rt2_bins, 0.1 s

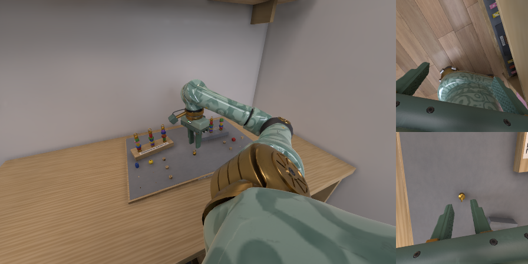R 294 -568 923, 0 -1 -100, 87 -49 1, 30. L 384 147 582, 0 0 -100, 0 -100 0, 110. Base. Head -74 32. Camera 138 -86 1289, 24 -82 -53, -96 -28 0

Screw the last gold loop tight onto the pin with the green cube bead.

0 128 128 125 128 128 128 186 128 128 128 128 128 128 0 128 128 128 128 128
